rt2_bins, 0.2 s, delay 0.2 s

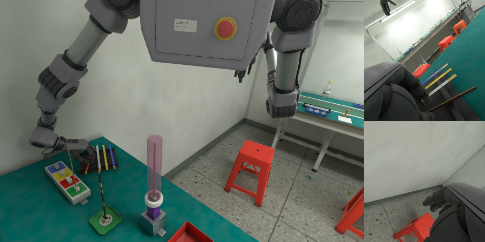R 479 -200 416, 0 0 -100, 100 0 0, 96, tips 15 -12 123, 26 105 124, 5 106 125, -16 106 122, -40 102 103. L 126 470 27, 18 -30 -94, -46 82 -35, 10, tips 15 -35 124, 22 -60 125, 5 -60 125, -11 -40 65, -27 -38 59. Base. Camera -568 -18 643, 89 8 -44, 13 -99 8

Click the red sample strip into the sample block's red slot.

0 128 128 128 128 128 128 0 128 128 128 128 128 128 128 128 128 128 128 128 128 128 128 128 128 131 141 135 128 217 128 128 128 128 128 128 128 128 128 128 128 128 128 128 128 128 128 128
